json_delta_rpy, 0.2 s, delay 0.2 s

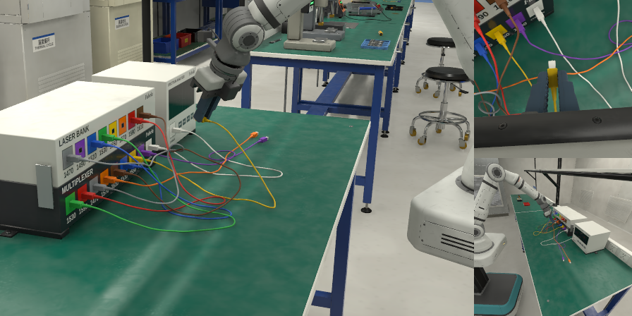R 607 297 158, 49 -3 -87, -6 -100 0, 11. Base. Camera -304 1319 521, 59 -74 -32, -78 -63 3

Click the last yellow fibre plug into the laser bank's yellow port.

{"arm": {"position": {"x": 8.9, "y": 50.2, "z": 1.4}, "rotation": {"roll": 0.1, "pitch": -0.4, "yaw": 7.6}, "grip": 0.00}}
